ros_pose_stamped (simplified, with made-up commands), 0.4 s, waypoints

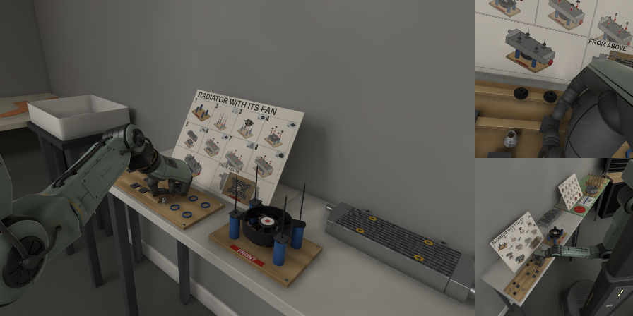R 153 515 5, -19 28 -94, 84 55 0, 8, tips 23 36 129, 24 73 131, 8 53 81, -13 49 73. Base. Camera 384 -228 445, -5 92 -39, 100 7 4
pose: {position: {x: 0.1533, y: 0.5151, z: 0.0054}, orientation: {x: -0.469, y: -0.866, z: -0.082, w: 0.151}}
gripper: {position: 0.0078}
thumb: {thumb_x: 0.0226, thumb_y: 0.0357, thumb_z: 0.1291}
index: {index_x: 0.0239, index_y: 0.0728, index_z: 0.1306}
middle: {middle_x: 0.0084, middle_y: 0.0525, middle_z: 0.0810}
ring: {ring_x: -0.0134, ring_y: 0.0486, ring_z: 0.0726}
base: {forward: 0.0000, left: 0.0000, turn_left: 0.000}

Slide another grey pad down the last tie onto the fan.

pose: {position: {x: 0.1803, y: 0.4966, z: 0.0405}, orientation: {x: -0.466, y: -0.868, z: -0.080, w: 0.155}}
gripper: {position: 0.0000}
thumb: {thumb_x: 0.0226, thumb_y: 0.0391, thumb_z: 0.1275}
index: {index_x: 0.0250, index_y: 0.0693, index_z: 0.1287}
middle: {middle_x: 0.0084, middle_y: 0.0536, middle_z: 0.0778}
ring: {ring_x: -0.0134, ring_y: 0.0502, ring_z: 0.0696}
base: {forward: -0.0002, left: 0.0000, turn_left: 0.000}
